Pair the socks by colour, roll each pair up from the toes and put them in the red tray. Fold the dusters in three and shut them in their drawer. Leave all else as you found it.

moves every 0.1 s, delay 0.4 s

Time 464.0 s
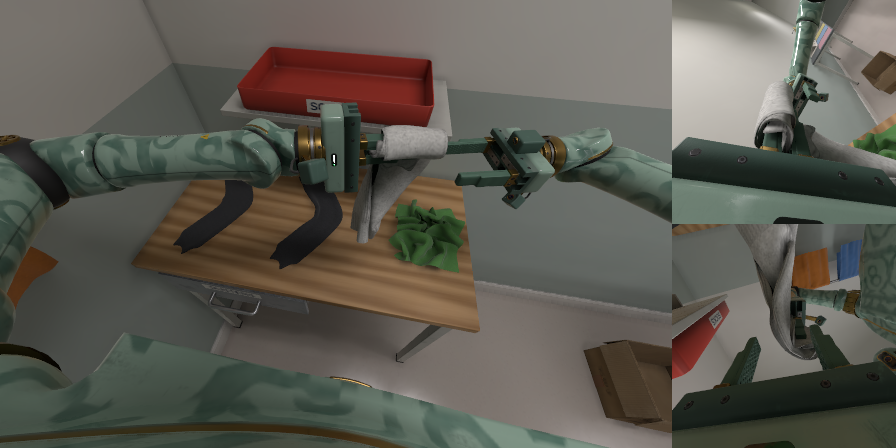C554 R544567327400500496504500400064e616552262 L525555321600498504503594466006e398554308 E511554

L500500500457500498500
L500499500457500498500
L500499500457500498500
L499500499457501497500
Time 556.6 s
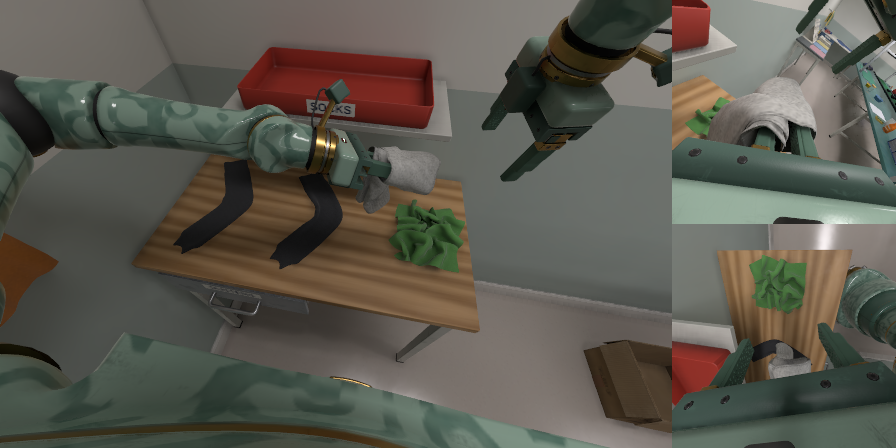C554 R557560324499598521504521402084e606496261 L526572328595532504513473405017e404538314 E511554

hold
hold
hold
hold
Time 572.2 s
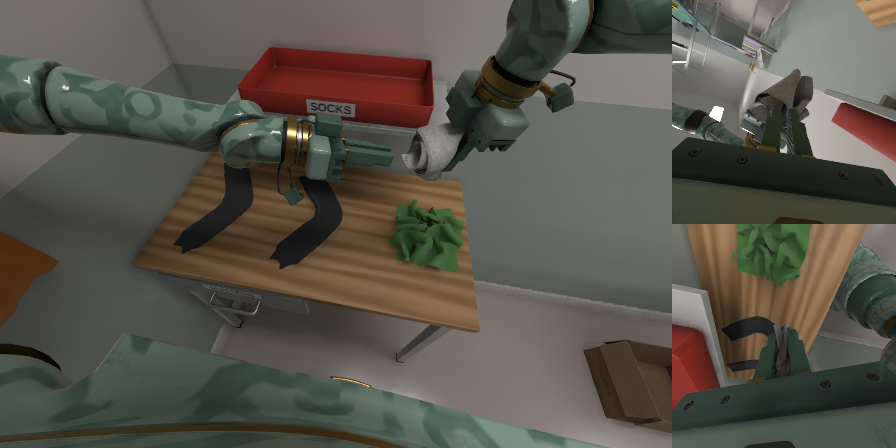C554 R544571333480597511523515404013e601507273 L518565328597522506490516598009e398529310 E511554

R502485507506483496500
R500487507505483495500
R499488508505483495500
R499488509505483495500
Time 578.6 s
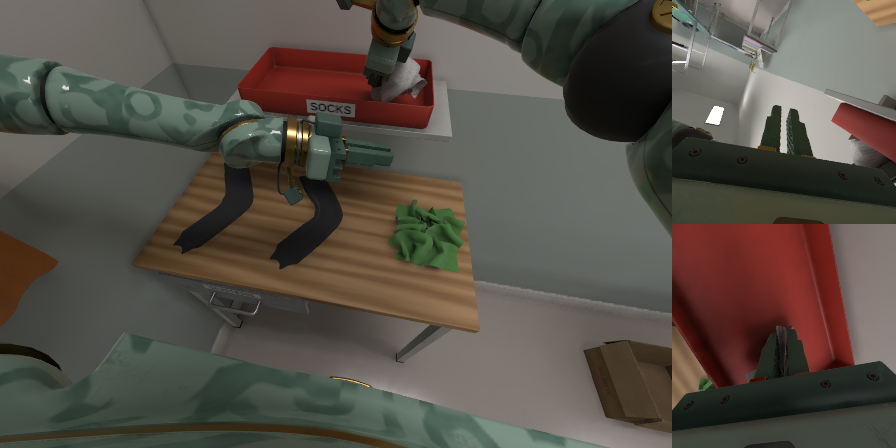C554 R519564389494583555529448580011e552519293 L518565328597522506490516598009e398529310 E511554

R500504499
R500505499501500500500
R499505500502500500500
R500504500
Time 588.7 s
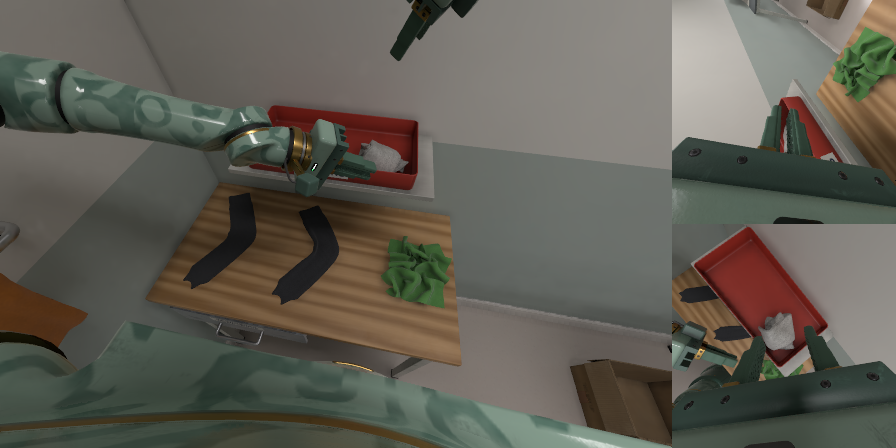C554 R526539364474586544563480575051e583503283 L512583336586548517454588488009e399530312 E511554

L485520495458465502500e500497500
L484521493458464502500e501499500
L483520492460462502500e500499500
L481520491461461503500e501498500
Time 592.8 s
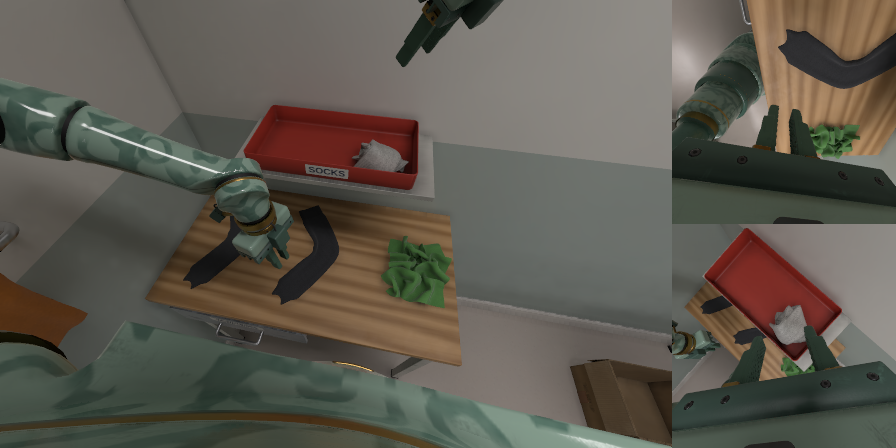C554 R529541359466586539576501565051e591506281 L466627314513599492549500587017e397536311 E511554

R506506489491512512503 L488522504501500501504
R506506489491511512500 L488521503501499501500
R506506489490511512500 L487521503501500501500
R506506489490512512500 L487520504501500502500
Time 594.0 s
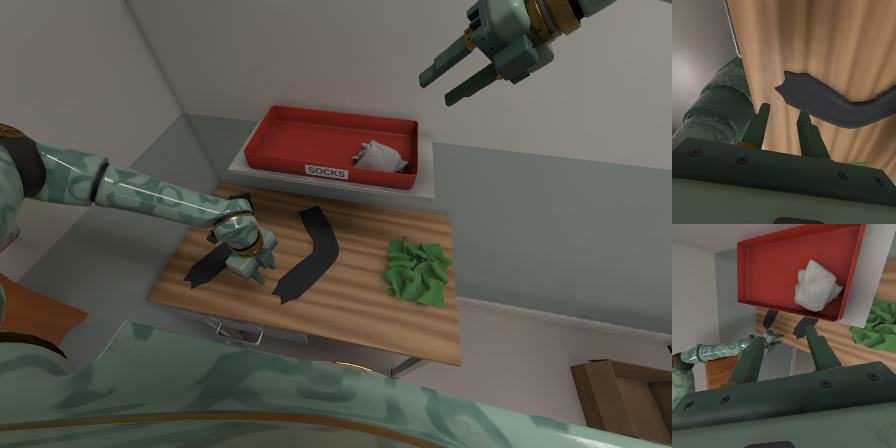C554 R537549346441575531580559511054e610521271 L450653318508600495549500587036e394551307 E511554

R503505492491511512500 L483513504501500502503e496507495
R503504492488508511500 L484512505e498504497
R503505491485505509500 L484511504
R502506490484503509500 L484510505501500501500
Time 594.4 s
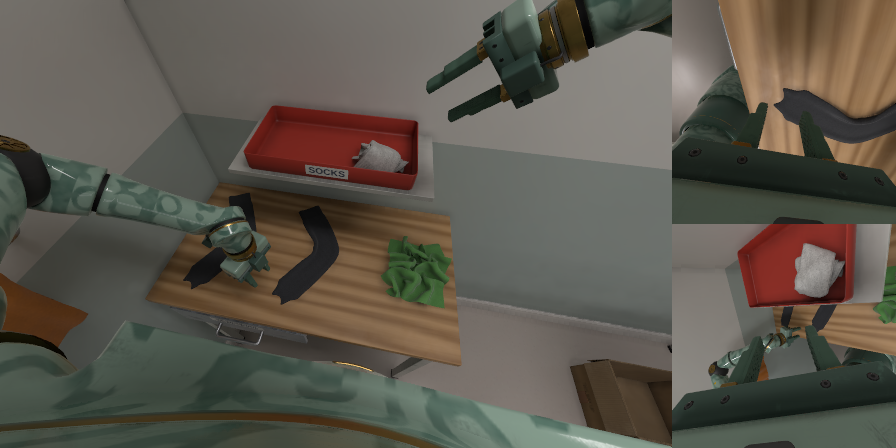C554 R539551342434568532568572489057e616526266 L444660320506600496549500587042e392555305 E511554

R502506490483503509500 L483509505
R502505490483502509500 L482509504
R502505490483502509500 L482509505
R502505490483502509500 L481509505500499501500
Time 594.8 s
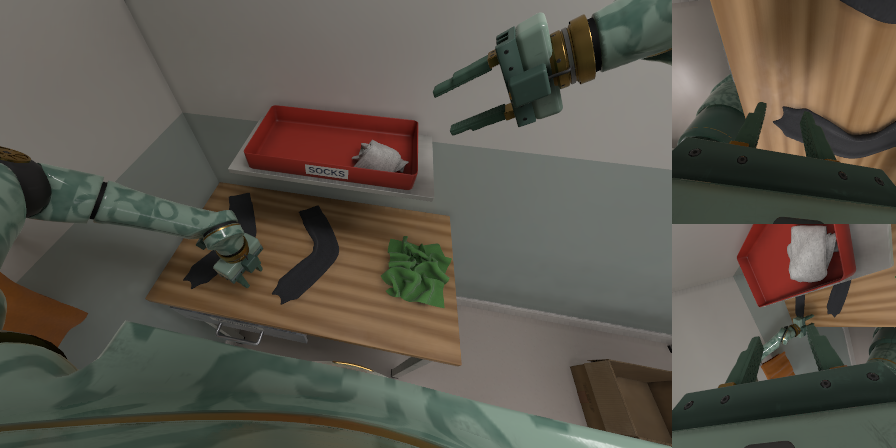C554 R540553339427562527554578468057e618530264 L437665323505600497549500587045e391556303 E511554

R502505491484502509500 L481509505
R502504491484502509500 L480509505501500501500
R502504491483502510500 L480508506
R502504491483502510500 L479508505
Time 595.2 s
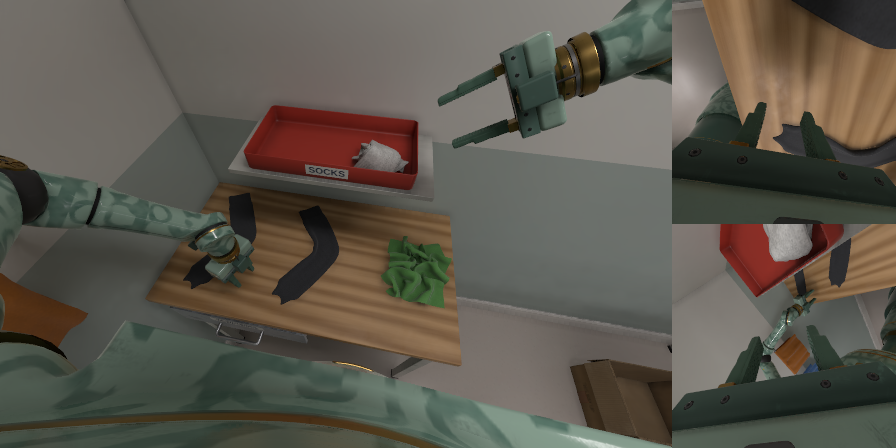C554 R541556335419557515542574448057e618534263 L430669325504600498549500587045e389558302 E511554

R502504492483502509500 L478508506
R501504491483502509500 L478507506501500501500
R501504492483502509500 L478507506
R501503492484502509500 L477506506
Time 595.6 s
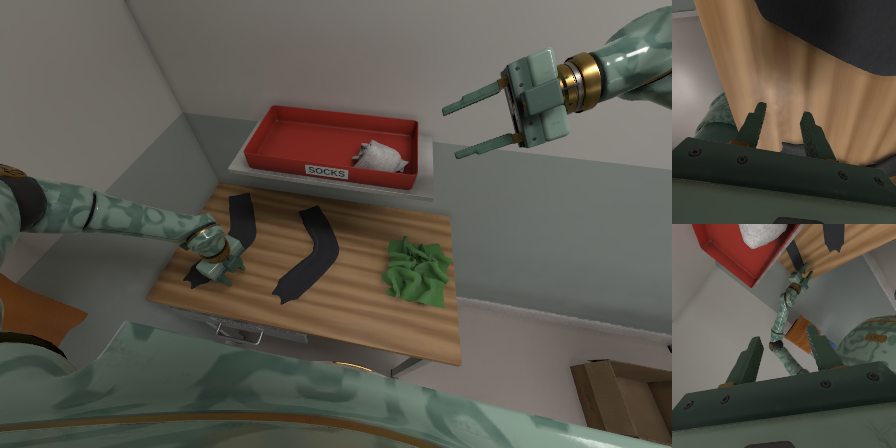C554 R542558331412547505530565430057e619538263 L421673327503600498549500587045e388560300 E511554

R501503493484502509500 L476506505500500501500
R501503493484502509500 L476505506
R501503494484502509503 L477505506
R501503494484502508500 L478504506
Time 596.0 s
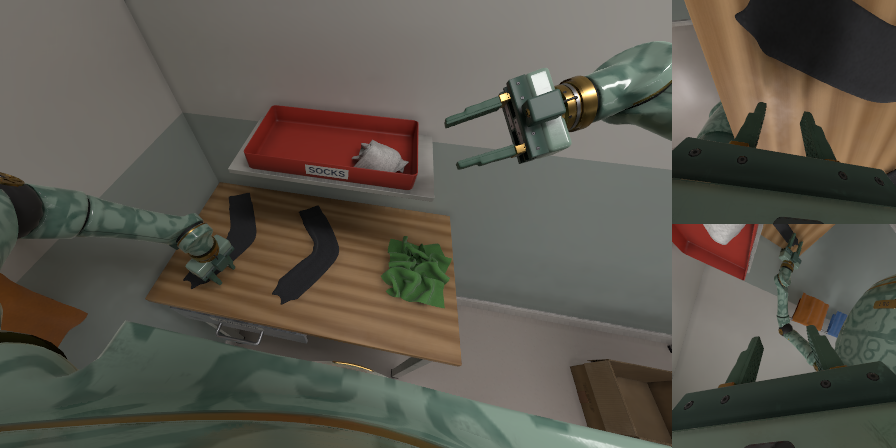C554 R542559328406534498520549415057e619542262 L412676330502600499549500587045e387561298 E511554

R500503494486502508500 L479503505501500501500
R500502495488502507500e501504498 L481502505
R500502496488502506500 L482502505
R500501497489501505500 L484502504
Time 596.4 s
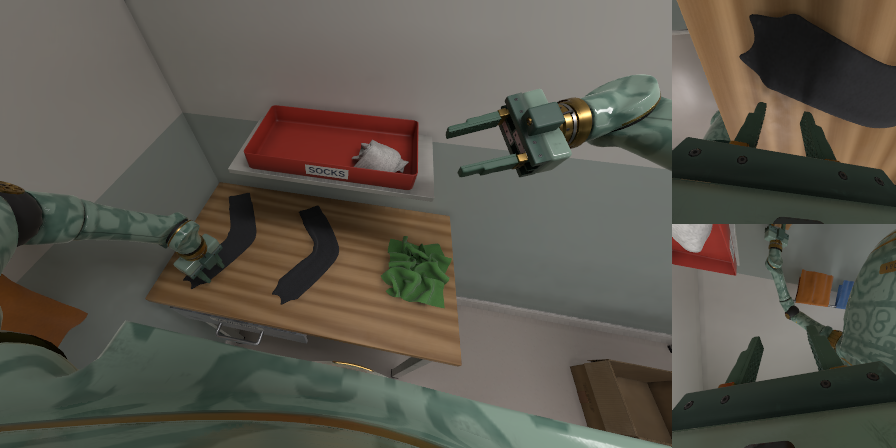C554 R543561325402520495511530405060e619547260 L402678333501600499549500587045e386563296 E511554

R500502497491501505500 L486501503
R500501497493501505500 L488500503
R500501497493501504500 L489500502
R500501498494501503500 L492500502
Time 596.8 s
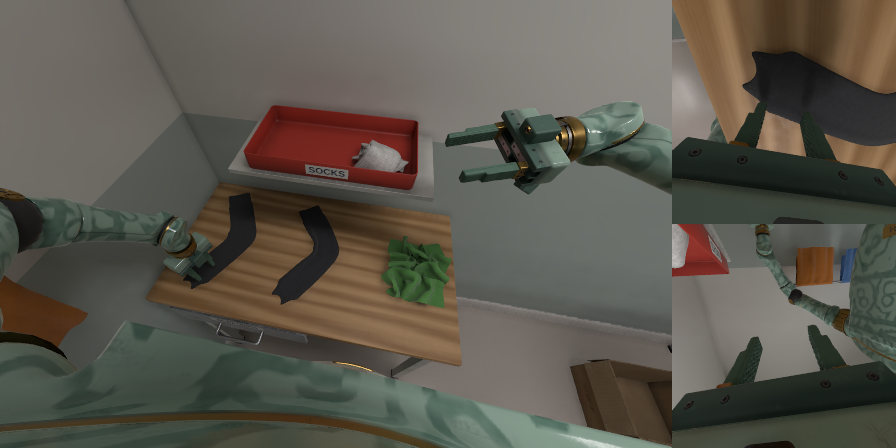C554 R543562324401509495507513401060e620549259 L394680335501600499549500587045e386565295 E511554

R500501499496501502500 L494500501
R500500499498500501500 L496500501
hold
hold
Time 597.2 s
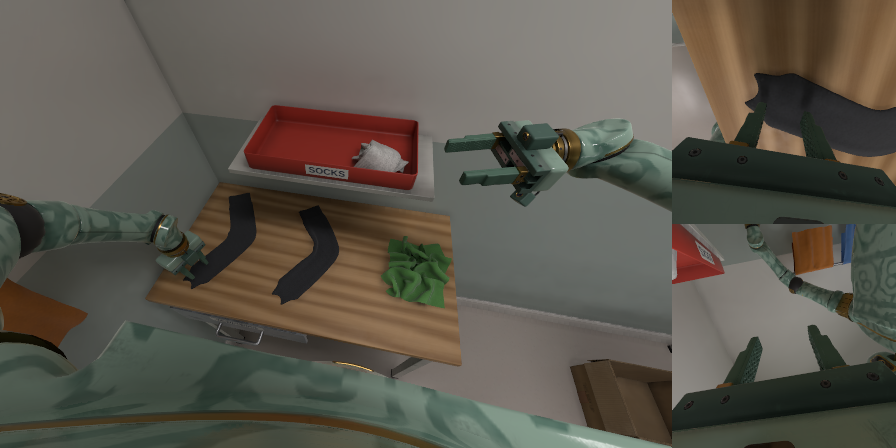C554 R543563323400502495505502400060e620551258 L389680336501600499549500587045e386566294 E511554

hold
L501501500
L501503500501500501500
L502504499
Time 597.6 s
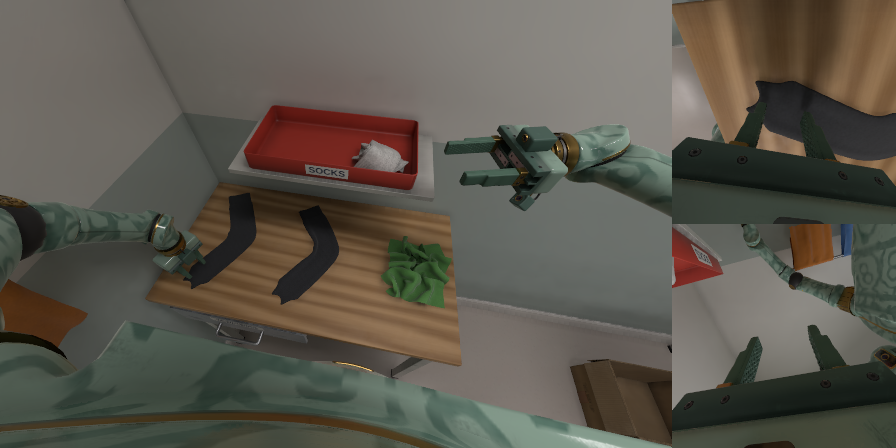C554 R543563323400500496504500400060e620551258 L388680337500600499549500587045e386567294 E511554

L502505499
L502505499
L502505499
L502506499
L501506499
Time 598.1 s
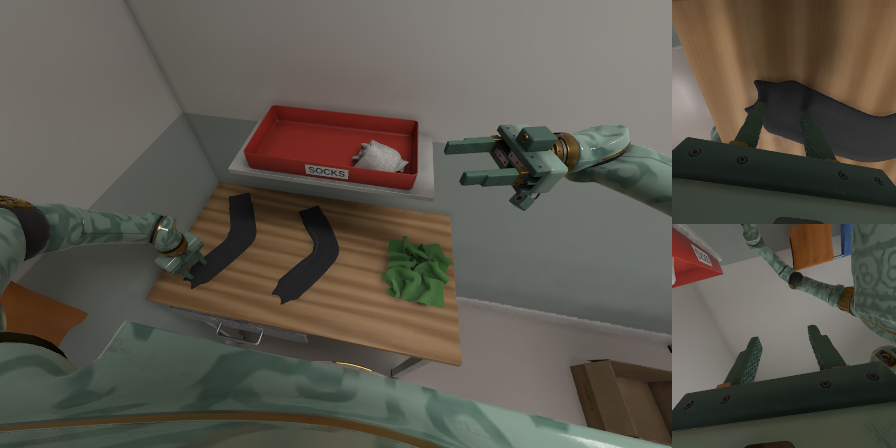C554 R543563323400500496504500400060e620551258 L388682337500600500549500587045e387568294 E511554

L500505500
L500505500
L500505500
L500504499
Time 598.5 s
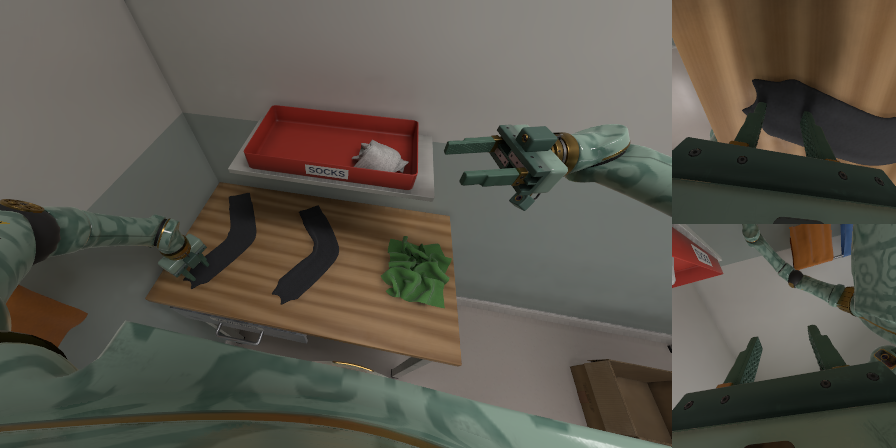C554 R543563323400500496504500400060e620551258 L389684336500600500549500587045e389570295 E511554

L500500500
hold
L500500500
hold
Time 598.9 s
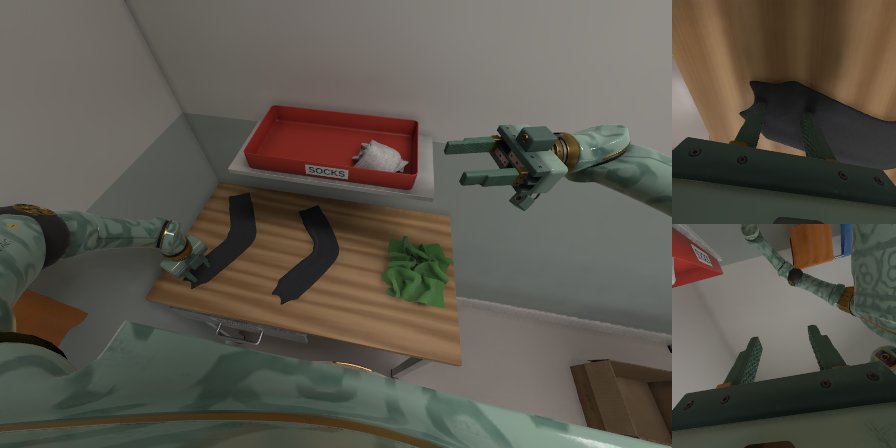C554 R543563323400500496504500400060e620551258 L389686337500600500549500587045e390572295 E511554

hold
hold
hold
hold
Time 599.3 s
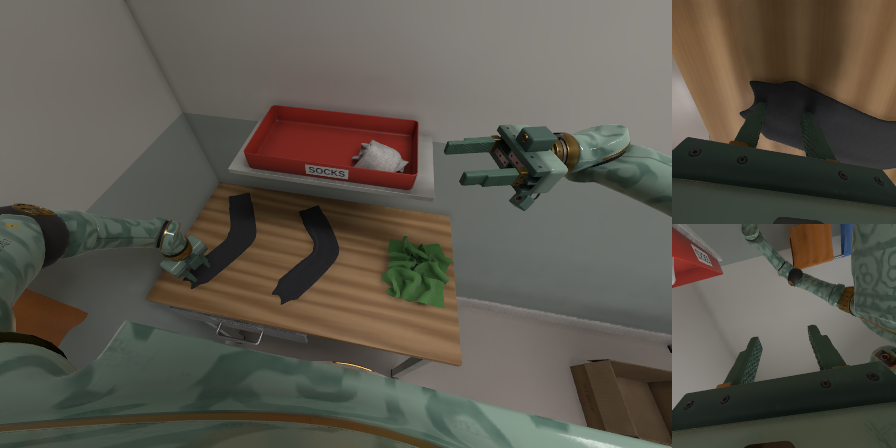C554 R543563323400500496504500400060e620551258 L389686336500600500549500587045e390572295 E511554

L500500500500500500497
L500501500
hold
L499501499
hold
L500502499
L500502499500500501496
hold
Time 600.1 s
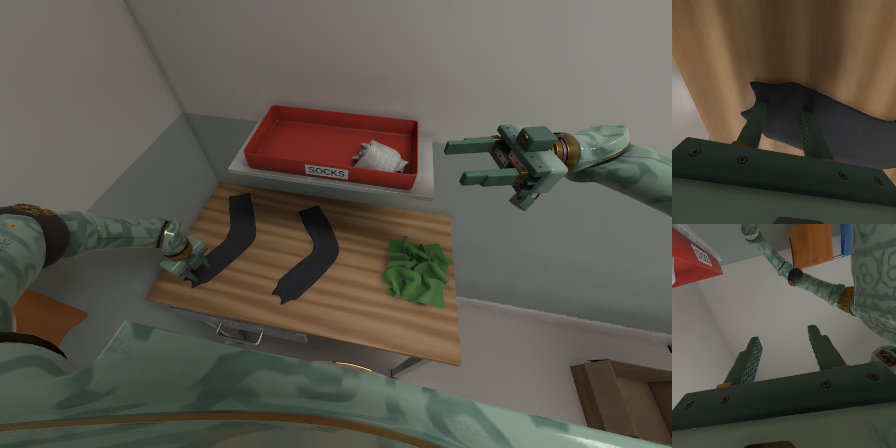C554 R543563323400500496504500400060e620551258 L389686337500600501549500587042e390572295 E511554

hold
hold
hold
hold
hold
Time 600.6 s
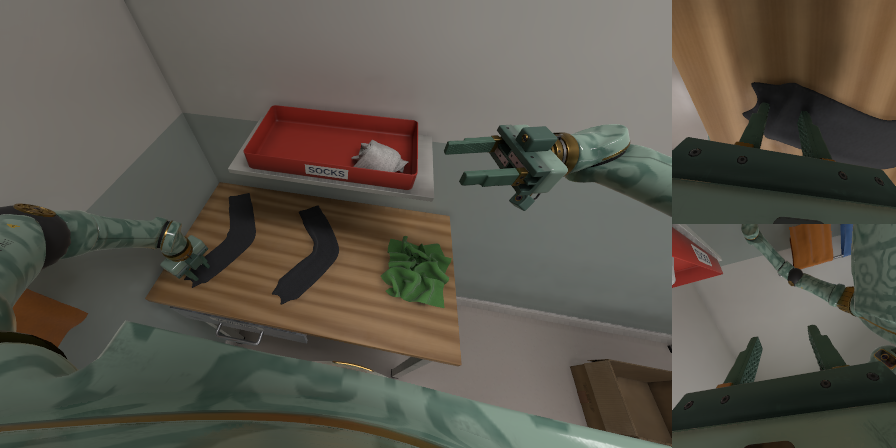C554 R543563323400500496504500400060e620551258 L389686337499600501549500587038e390572295 E511554

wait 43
L499502499499500500496
hold
L499501498499500500497
hold
L500502499500500500496
hold
hold
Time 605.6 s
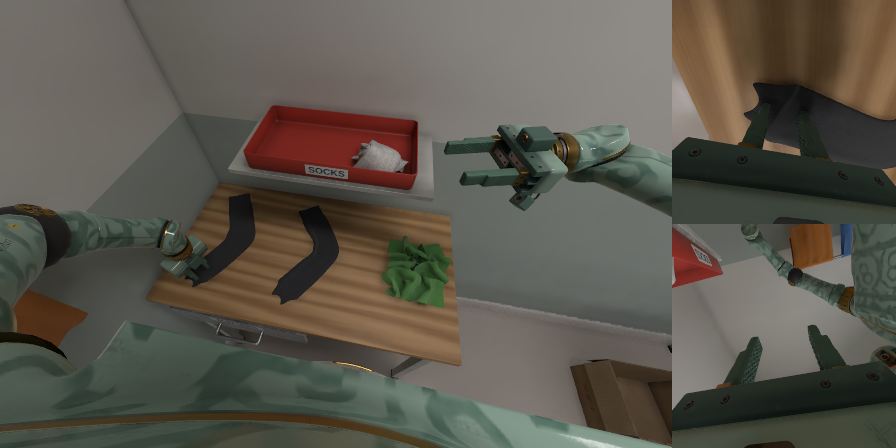C554 R543563323400500496504500400060e620551258 L389686337499600500549500587032e390572295 E511554

hold
L500502498499501500496
hold
L499502498500500500497
hold
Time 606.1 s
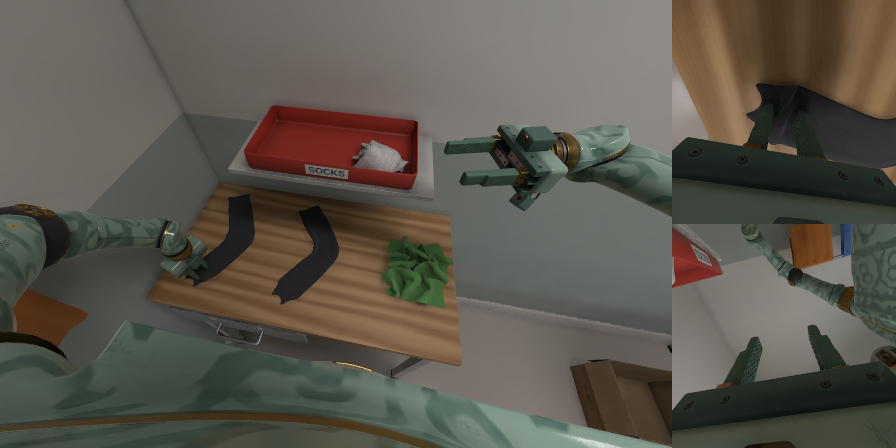C554 R543563323400500496504500400060e620551258 L389686337500600501549499587028e390572295 E511554

L500502499499500500497
hold
L500501499500500501497
hold
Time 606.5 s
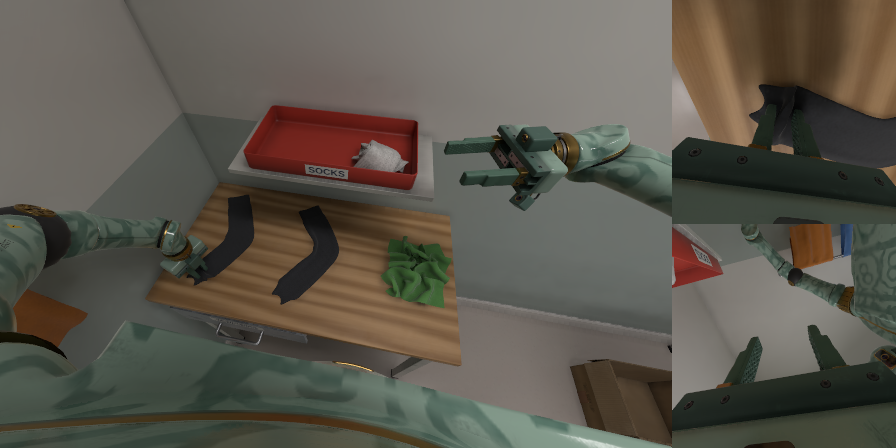C554 R543563323400500496504500400060e620551258 L389686337500600501549499587021e390572294 E511554

L499502498500500500497
hold
hold
hold
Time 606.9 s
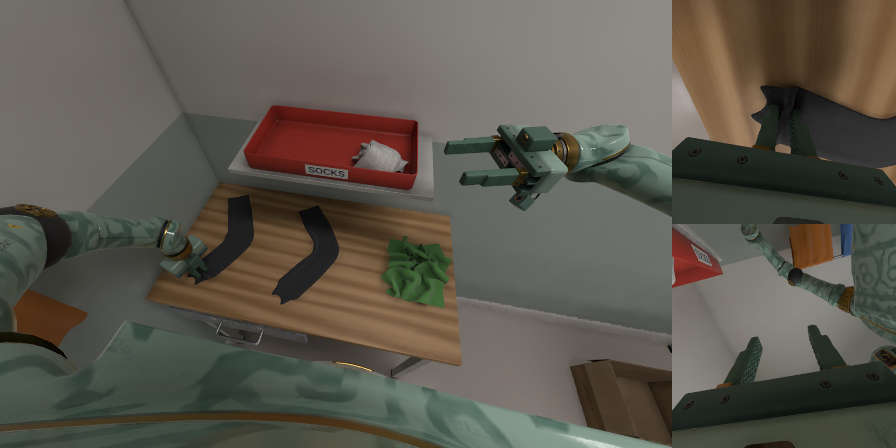C554 R543563323400500496504500400060e620551258 L389686337499600501549500587016e390572295 E511554

L500502498499500500496
hold
L500502499499500500497
hold
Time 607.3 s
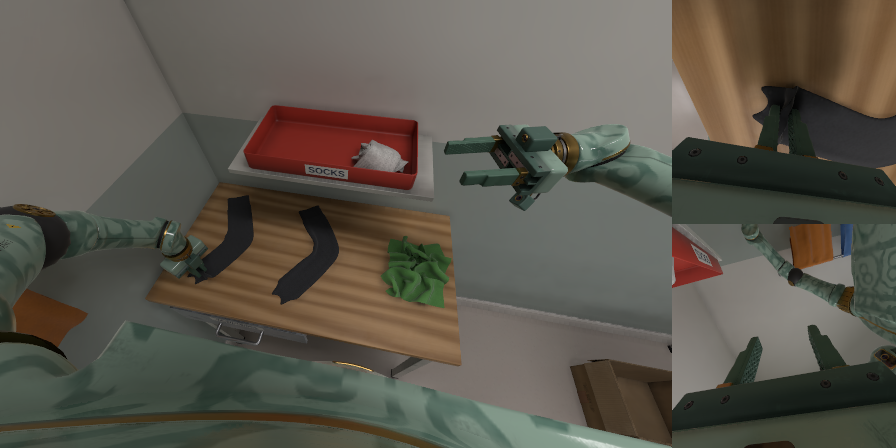C554 R543563323400500496504500400060e620551258 L389686337500600501549499587013e390572295 E511554

hold
hold
L500502499500500500497
hold
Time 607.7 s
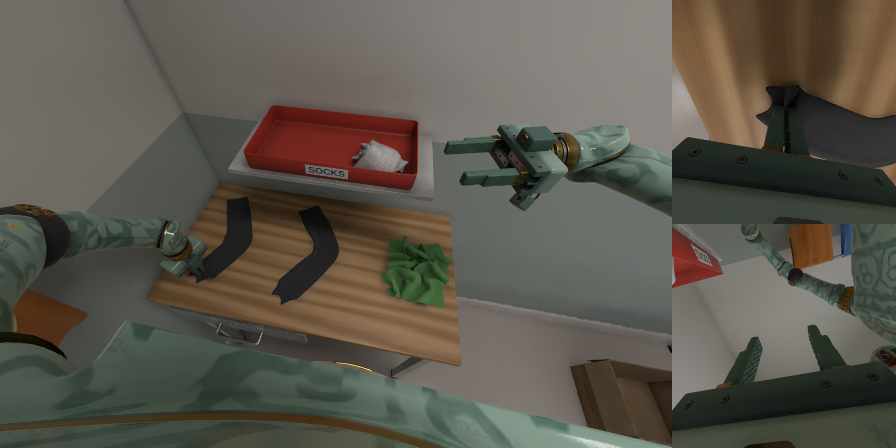C554 R543563323400500496504500400060e620551258 L389686337500600500549500587004e390572295 E511554

hold
L500501499500501500505
hold
hold
